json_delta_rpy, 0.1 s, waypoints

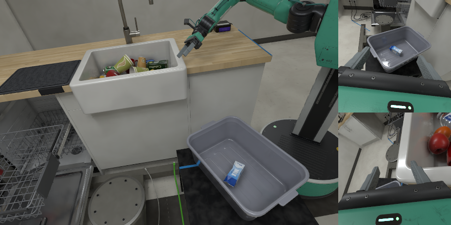R 448 -681 1000, 86 -18 -48, -42 -79 -44, 72. L 444 111 918, 47 -79 -39, -87 -49 -5, 110. Camera 1222 -116 1426, -56 -52 -65, -61 79 -10

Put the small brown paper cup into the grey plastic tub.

{"right": {"position": {"x": -10.4, "y": -51.9, "z": -0.3}, "rotation": {"roll": 3.2, "pitch": 0.8, "yaw": -9.5}}, "left": {"position": {"x": -0.1, "y": 0.3, "z": -0.1}, "rotation": {"roll": 0.0, "pitch": -0.1, "yaw": 0.0}}}
